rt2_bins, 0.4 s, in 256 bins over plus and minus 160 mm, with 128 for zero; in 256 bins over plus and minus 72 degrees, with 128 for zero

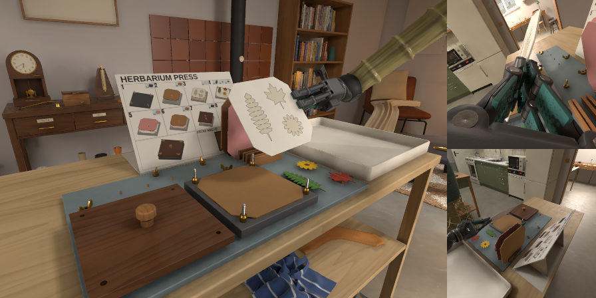R 842 -282 1030, 27 96 -9, 70 -26 -67, 1. Base. Camera 555 380 1140, 60 -72 -34, -77 -64 1

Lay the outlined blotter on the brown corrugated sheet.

0 129 167 103 131 169 122 255 128 128 128
